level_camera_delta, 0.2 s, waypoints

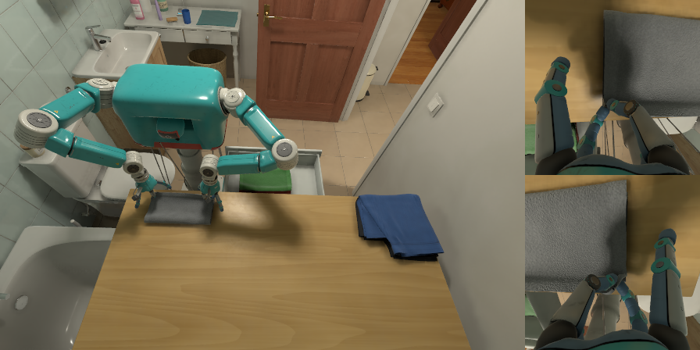R -437 1000 560, 11 99 -12, -64 16 75, 0, tips 0 1 121, 81 0 120, 0 15 121, -75 0 122. L -189 999 553, -11 99 -12, -68 -16 -72, 0, tips 0 -2 121, 76 0 121, 0 -15 121, -76 0 122. Base. Camera 1881, 4 82 57, 100 -4 0

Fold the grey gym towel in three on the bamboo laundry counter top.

R499500499500500500499t500493498i510500493m500493495r490500495 L501500499500500500500t500508498i510500494m500508495r488500494 B500500500
